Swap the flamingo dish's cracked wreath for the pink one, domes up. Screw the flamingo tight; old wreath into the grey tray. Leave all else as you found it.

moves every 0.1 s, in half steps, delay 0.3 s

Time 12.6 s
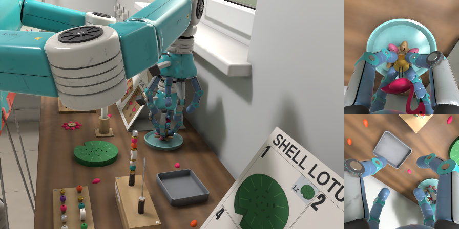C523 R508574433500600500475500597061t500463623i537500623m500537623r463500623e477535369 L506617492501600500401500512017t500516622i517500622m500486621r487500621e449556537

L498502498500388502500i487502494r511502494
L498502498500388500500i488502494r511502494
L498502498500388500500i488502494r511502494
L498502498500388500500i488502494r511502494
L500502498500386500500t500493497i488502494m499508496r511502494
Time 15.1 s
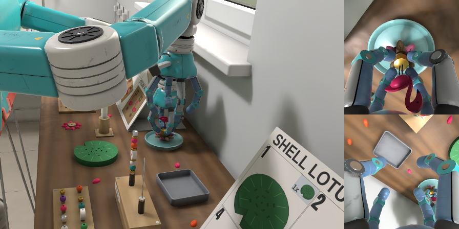C523 R508574433500600500475500597061t500463623i537500623m500537623r463500623e477535369 L506616492500600501597500523026t500520621i521500622m500480622r482500621e448560536

L498496500500602498500t500503501i502500500m500498501r497500501
L498496500500602500500r498500501
L500498500500602500500
L500498500500602500500m500499500
L498496500500602498500
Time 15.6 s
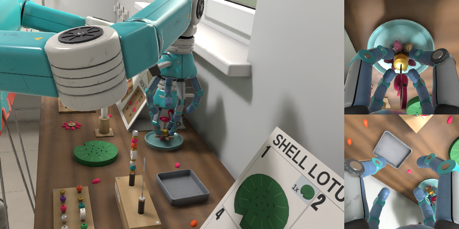C523 R508574433500600500475500597061t500463623i537500623m500537623r463500623e477535369 L506616492500600500575500434034t500524623i524500623m500476623r477500622e448559537

L498496500500602498500
L498496500500602500500
L498498500500602500500
L498498498500602500500
L498498498500604500500
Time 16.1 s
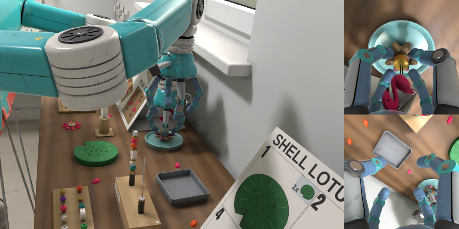C523 R508574433500600500475500597061t500463623i537500623m500537623r463500623e477535369 L506616492500600500491500400036t500524623i525500623m500475623r476500623e449557537

L500496498500604498500
L498496500500604498500
L498496500500602500500
L498498500502602500500
L500498500502600500500
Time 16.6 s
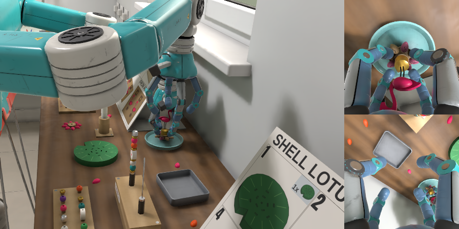C523 R508574433500600500475500597061t500463623i537500623m500537623r463500623e477535369 L506616492501600500414501450036t500524623i525500623m500475623r476500623e449556537

L498496500500596500500t500496500i496500500m500504500r504500500e498506500
L498498498500576500500t500488500i489500500m500512500r511500500
L498502498500550500500i489500500r511500500
L500500500500524500500t500494500i493500500m500507500r506500500
Lt500497498i494500497m500506497r506500497
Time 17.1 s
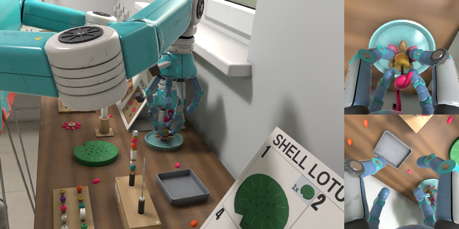C523 R508574433500600500475500597061t500463623i537500623m500537623r463500623e477535369 L506616492500600500407500537033t500523623i523500623m500477623r477500623e449555537

Lt500493495i490500494m500510494r511500494
hold
Li492500496
L498494498m500508496
Lt500494497
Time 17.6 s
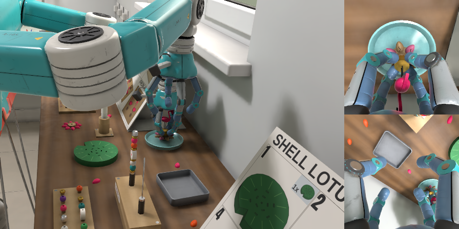C523 R508574433500600500475500597061t500463623i537500623m500537623r463500623e477535369 L506617492500600501414500551017t500515622i515500622m500485622r485500623e449556537

hold
hold
L498498500
L498502500500494498500
L498502500500476500500
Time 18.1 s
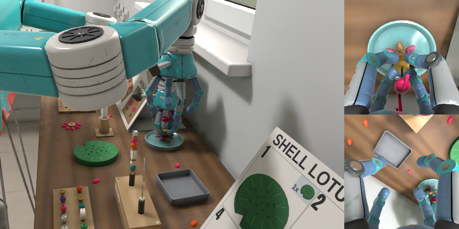C523 R508574433500600500475500597061t500463623i537500623m500537623r463500623e477535369 L506617492500600501414500551016t500515622i515500622m500485622r485500622e449556537

L498502500500456500500
L498502500500428500500t500493497i491501496m500510495r510501495
L498500500500402500500t500492496i490501495m500511494r512501494
L498500500498390502500t500491496i488501494m500513494r514501493
L498500500498388500500i488501494r513501493
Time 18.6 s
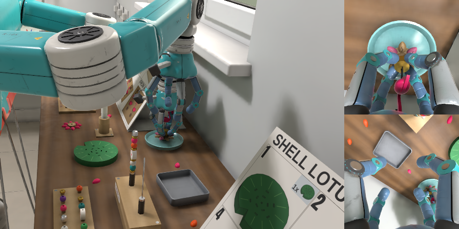C523 R508574433500600500475500597061t500463623i537500623m500537623r463500623e477535369 L506617492501600501405500530016t500515622i515500622m500485622r485500622e449556537

L498500500500390500500i488501494r513501493
L498500500500390500500i488501494r513501493
L498500500500388500500
L498500500500388500500
L498500498500388502500e497512494
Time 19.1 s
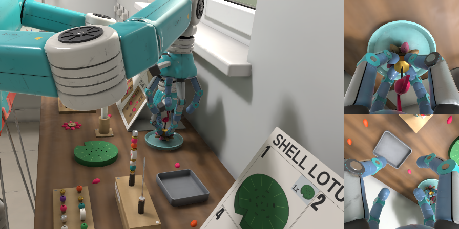C523 R508574433500600500475500597061t500463623i537500623m500537623r463500623e477535369 L506617492501600501423501436015t500514622i514500622m500486622r485500622e449556537

L498500500498390500500
L498500500498390500500
L498500500500388500500i488501494m500513493r513501493
L498500498500388502500t500491495i488501494r513501493
L498500498500390500500i488501494r513501493
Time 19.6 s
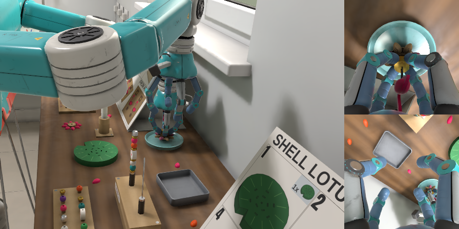C523 R508574433500600500475500597061t500463623i537500623m500537623r463500623e477535369 L506617492501600500515500401015t500514622i514500622m500486622r485500622e449558537

L498500500500388500500i488501494r513501493e497514496
L498500500500390500500i488501494r513501494
L498500498500390500500i488502494r513502493
L498500498500390500500i488502494r513502493
L498500500498390500500i488502494r513502493
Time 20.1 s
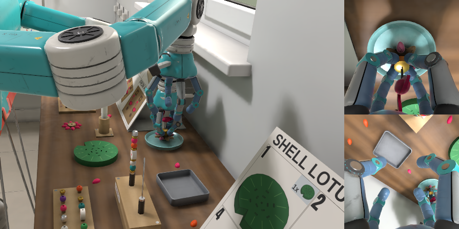C523 R508574433500600500475500597061t500463623i537500623m500537623r463500623e477535369 L506617492500600500593500463015t500514622i514500622m500486622r485500622e448560536

L498500500498396500500t500493497i491501496m500509496r510501496
L500498500500434500500t500498499i497500499m500503499r503500499
L500496498500476502500t500501500i501500500m500499500r499500500
L500492498t500502500i502500500m500498500r498500500
L498490500500508500500t500503500i503500500m500497500r497500500
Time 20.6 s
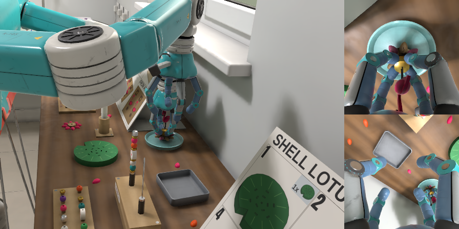C523 R508574433500600500475500597061t500463623i537500623m500537623r463500623e477535369 L506617492501600500584499555015t500515622i514500622m500485622r485500622e448562536

L498490500500542498500t500504500i504500500m500496500r496500500
L498492500500580498500
L498496498502600500500t500503500m500497500r497500500
L498498500502602500500t500502500i503500500m500497500r497500500
L498498498500602500500t500502501i503500501
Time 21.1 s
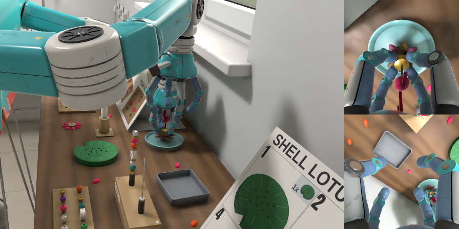C523 R508574433500600500475500597061t500463623i537500623m500537623r463500623e477535369 L506616492501600500591499540024t500519622i519500622m500481622r481500622e448561536

L500496500500602500500t500502501m500498501r498500501e498500500
L500496500500600500500
L498498500500602500500
L498496500500604498500
L498498500500602498500
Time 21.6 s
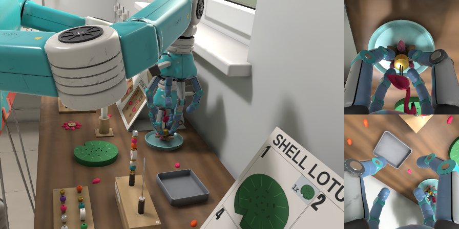C523 R508574433500600500475500597061t500463623i537500623m500537623r463500623e477535369 L506616492500600501587500450031t500522623i522500623m500478623r478500623e448559536

L498498500500602500500
L498496500500602500500
L500496500500602500500
L498496500500602500500
L498498498500602500500
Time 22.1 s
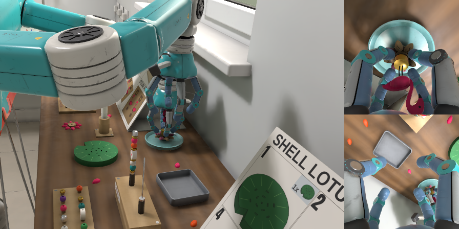C523 R508574433500600500475500597061t500463623i537500623m500537623r463500623e477535369 L506616492500600501510501400032t500522623i522500623m500477623r477500623e449558537

L498498498500604498500
L498498498500602498500
L498496500500602500500
L500496500500602500500
L500496500500602500500
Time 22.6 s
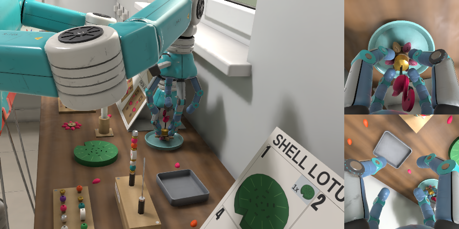C523 R508574433500600500475500597061t500463623i537500623m500537623r463500623e477535369 L506616492501600500425501434032t500523623i522500623m500477623r477500623e449556537

L498496500502602500500
L498498500502598498500t500496500i496500500m500505500r504500500
L498500498500576498500t500489500i489500500m500511500r511500500
L498500500500548500500t500496499i494500498m500506498r506500498
L498500500500524502500t500497500i497500500m500503500r503500500
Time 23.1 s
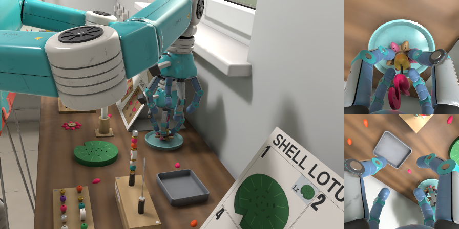C523 R508574433500600500475500597061t500463623i537500623m500537623r463500623e477535369 L506616492500600501403500522031t500522623i522500623m500477623r477500623e449554537

L498498500500508500500t500498499i498500499m500503499r502500499
Lt500493498i492500497m500509497r509500497
Lt500489495i485500493m500516493r515500493
Lt500488494i483500491m500519490r518500491
hold
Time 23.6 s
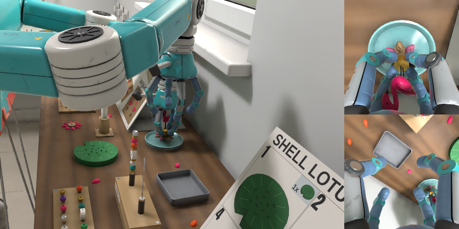C523 R508574433500600500475500597061t500463623i537500623m500537623r463500623e477535369 L506616492501600500414500552019t500516623i516500623m500483624r483500623e449554537

hold
L498500498500498500500
L500504498500494500500
L498504500500478500500
L498504500500456500500e498514500
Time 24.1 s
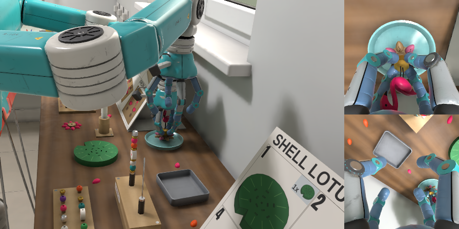C523 R508574433500600500475500597061t500463623i537500623m500537623r463500623e477535369 L506616492501600501414500551016t500515623i515500622m500485623r485500623e449554537

L498504500500426500500
L498502500500402500500
L498502500498390502500
L500504500498388502500
L498504500500388500500
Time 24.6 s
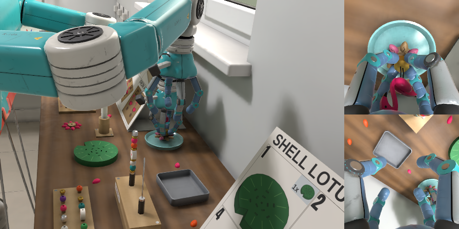C523 R508574433500600500475500597061t500463623i537500623m500537623r463500623e477535369 L506616492501600501401501512016t500515623i515500622m500485623r485500623e449556537

L498502500500388500500
L498502500500388500500
L498504500500388500500
L498504500500388500500e498514498
L498502500500388500500
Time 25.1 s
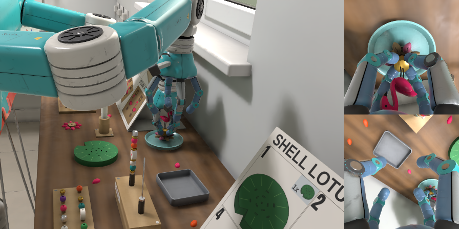C523 R508574433500600500475500597061t500463623i537500623m500537623r463500623e477535369 L506616492500600500438500422016t500515623i515500622m500486623r485500623e449556537

L498502500500386500500
L498504500498388500500
L498502500498388500500t500489494i485500492m500517491
L498502500500388502500
L498504498500388502500e497514492
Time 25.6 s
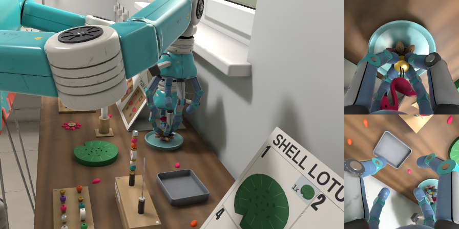C523 R508574433500600500475500597061t500463623i537500623m500537623r463500623e477535369 L506616492501600501535500406016t500515623i515500622m500485623r485500623e449558537

L498502500500386500500
L498502500500388500500
L498502498500388500500
L498502498500388500500
L498502500500396500500t500492496i489500495m500513494r512500494
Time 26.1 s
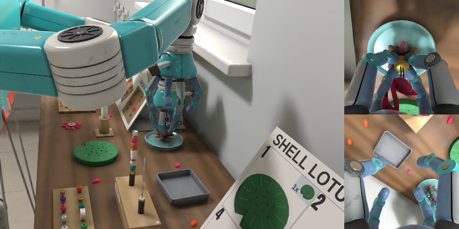C523 R508574433500600500475500597061t500463623i537500623m500537623r463500623e477535369 L506616492501600500598499482016t500515623i514500622m500485623r485500623e448560536

L498500500500434500500t500497498i496500498m500505498r504500498
L500498498500474500500t500501500i501500500m500499500r499500500
L500494500t500502500i502500500m500498500r498500500
L498492500500506500500t500503500i503500500m500497500r497500500
L498492498500542500500t500504500i503500500m500497500r496500500
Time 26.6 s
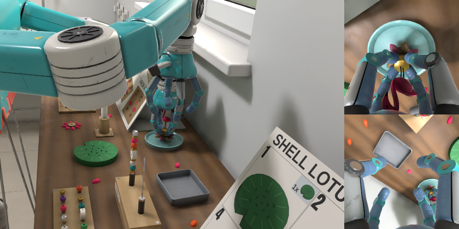C523 R508574433500600500475500597061t500463623i537500623m500537623r463500623e477535369 L506616492501600501582499558017t500515623i515500622m500485623r485500623e448561536

L498494498500580500500i503500500
L498496500500598500500m500497500e500500500
L498498500500602500500t500501500i502500500r498500500
L498498500500602500500t500501500
L500496500500602498500
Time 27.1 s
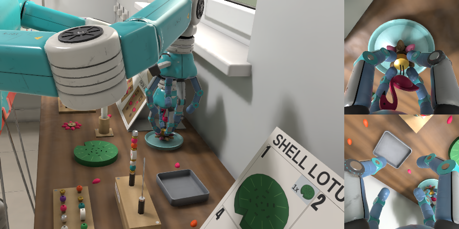C523 R508574433500600500475500597061t500463623i537500623m500537623r463500623e477535369 L506615492500600501597499523025t500520623i519500623m500481623r480500623e448560536

L500496498500602498500m500499500
L498498500500602500500
L498496500500600500500
L498496500500602498500
L498498500500602498500
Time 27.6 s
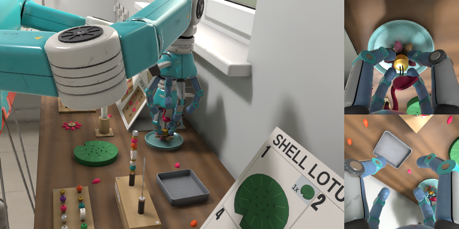C523 R508574433500600500475500597061t500463623i537500623m500537623r463500623e477535369 L506615492500600500575500434028t500521623i521500623m500479623r479500623e448559537

L500498500502602500500
L500496500502602500500
L498496498500602500500
L498498500500602500500
L498498498500604500500
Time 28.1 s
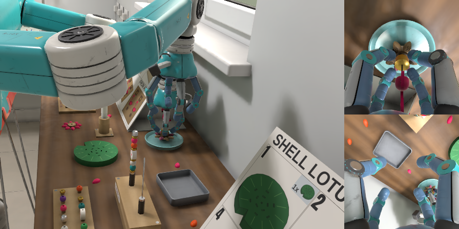C523 R508574433500600500475500597061t500463623i537500623m500537623r463500623e477535369 L506616492500600501491501400029t500521623i521500623m500479623r479500623e449557537

L498496498500602500500
L498496500500602500500
L498496500500602500500
L498498500500602498500e501504504
L498498500500602498500
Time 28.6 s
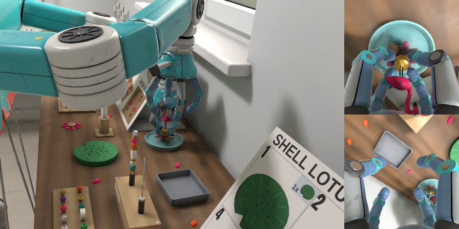C523 R508574433500600500475500597061t500463623i537500623m500537623r463500623e477535369 L506615492500600501414501449029t500521623i521500623m500479623r479500623e449555537

L498498500500598500500t500496500i497500500m500504500r504500500
L500498500500576500500t500490500i491500500m500505500r510500500
L500500498500550500500t500494500m500505500
L498500500500526500500t500495500i496500500m500506500r505500500
Lt500501500i501500500m500506500r500500499
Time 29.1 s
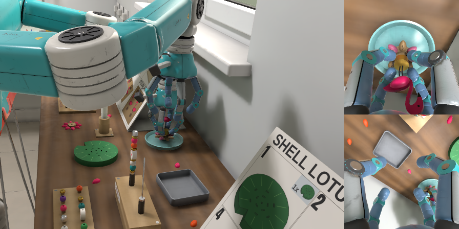C523 R508574433500600500475500597061t500463623i537500623m500537623r463500623e477535369 L506616492500600500407500537026t500519623i520500623m500480623r480500623e449555537

Lt500498499i497500499m500502499r504500498
Lt500494497i490500496m500507496r510500496
Lt500489495i484500493m500513493r516500493
Lt500487493i481500490m500517490r519500490
Lt500488494m500516491
hold
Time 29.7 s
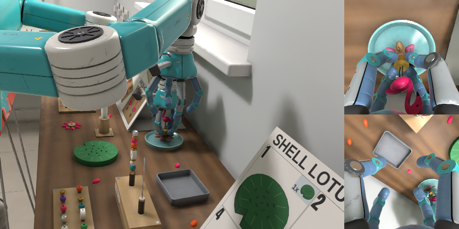C523 R508574433500600500475500597061t500463623i537500623m500537623r463500623e477535369 L506616492500600500415500552018t500516623i516500623m500484624r484500623e449555537

hold
L500498498500498500500
L500502498500492500500
L498502498500476500500
L498502498500456500500
L498502498500428500500
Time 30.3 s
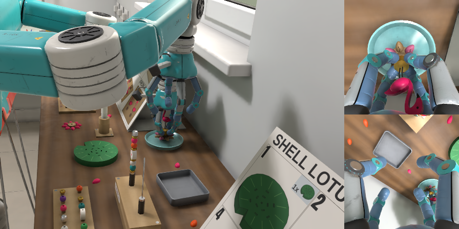C523 R508574433500600500475500597061t500463623i537500623m500537623r463500623e477535369 L506616492500600500414500551015t500514623i514500623m500485623r486500623e449555537

L498502498500404500500
L498502498500392500500
L498502498500388500500e498514498
L498502498500388500500
L498502498500388500500
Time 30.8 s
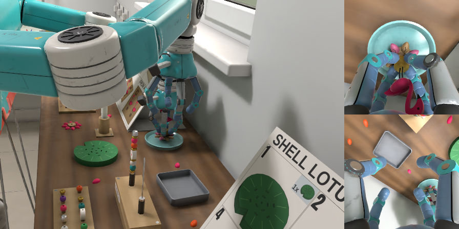C523 R508574433500600500475500597061t500463623i537500623m500537623r463500623e477535369 L506616492500600501400500502015t500514623i514500623m500485623r486500623e449555537

L498502498500386500500
L498502498498388500500
L498502498498388500500
L498502498500388500500
L498502498500388500500
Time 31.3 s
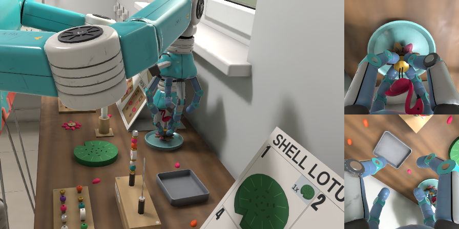C523 R508574433500600500475500597061t500463623i537500623m500537623r463500623e477535369 L506616492500600501446501416015t500514623i514500623m500485623r486500623e449557536

L498502498500388500500
L498502498500386502500i483501491r517501491e495516495
L498502498500388502500
L498502498498388500500
L498502498500388500500
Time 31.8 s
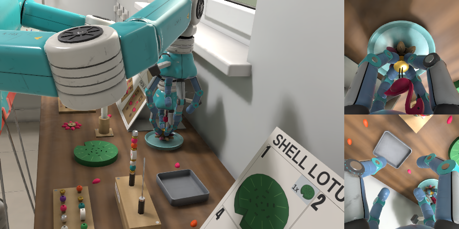C523 R508574433500600500475500597061t500463623i537500623m500537623r463500623e477535369 L506616492501600501544500410015t500514623i514500623m500485623r486500623e449558537

L500502498500388500500
L500502498500388500500
L498502498498388500500
L498502498498396500500t500492496i487501493m500512494r513501494
L498500498500434500500t500497499i495500498m500504498r504500498
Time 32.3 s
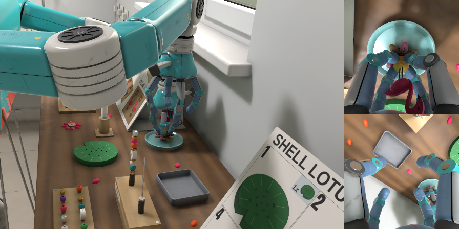C523 R508574433500600500475500597061t500463623i537500623m500537623r463500623e477535369 L506616492501600501600500492015t500514623i514500623m500485623r486500623e448560536

L498498498t500501500i501500500m500499500r499500500
L498494498t500502500i502500500m500498500r498500500
L498492498500506502500t500503500i503500500m500497500r497500500
L498492498500540500500t500504500i504500500m500496500r496500500
L498494498500580500500t500505500i505500500m500495500r495500500
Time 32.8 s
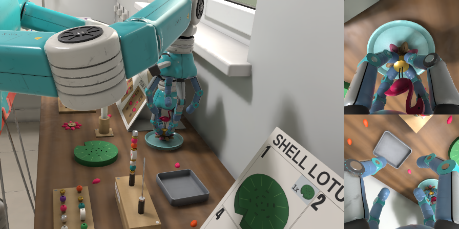C523 R508574433500600500475500597061t500463623i537500623m500537623r463500623e477535369 L506616492501600501581499558017t500515623i515500623m500484623r485500623e448561536

L498496500500598500500m500497500
L498496500500602500500t500502500i502500500e500500500
L498496500500602498500
L498498500500602498500
L500498500500602500500
